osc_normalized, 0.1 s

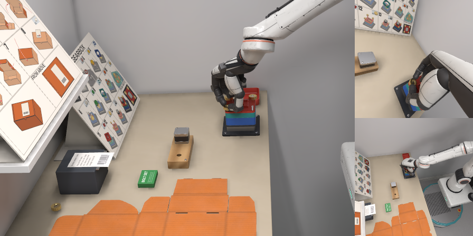R 510 -210 883, 1 -3 -100, 58 -81 4, 8, tips 24 45 155, 25 87 157, 9 61 105, -14 57 94, -31 56 84. Base. Camera 423 1433 1677, 13 -89 -44, -99 -11 -9

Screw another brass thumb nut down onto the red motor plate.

[-0.004, 0.002, 0.000, 0.005, 0.007, -0.134, 0.91, 0.000, 0.009, -0.005, 0.001, -0.006, -0.005, 0.000, 0.000, -0.012, 0.000, 0.000, -0.012, 0.004, -0.001, -0.012, 0.000, 0.000, 0.000]
